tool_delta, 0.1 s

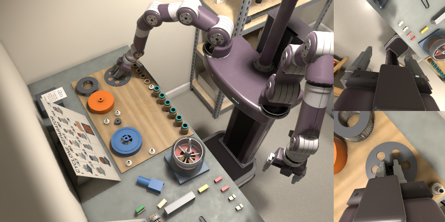R -269 1281 1139, -58 82 -2, -3 0 100, 24. L 415 992 416, 0 100 -1, -90 0 44, 94. Base. Camera 1313, 1 82 57, 100 -1 0

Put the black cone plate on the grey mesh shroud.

R500499499500500500476 L500500500 B500500500
